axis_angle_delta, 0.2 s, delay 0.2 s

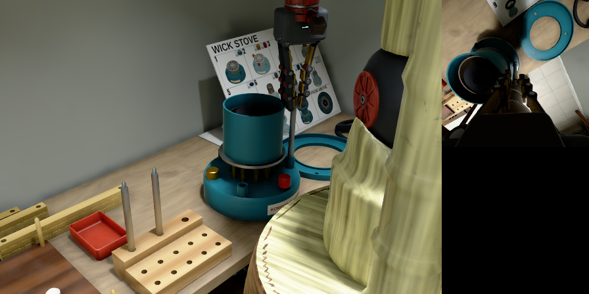R 368 -330 219, 0 0 -100, -57 -82 0, 18. Camera -80 435 564, 57 -68 -46, -77 -64 -1

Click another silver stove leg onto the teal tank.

position: 0.1 0.4 4.5; gripper: 2.4
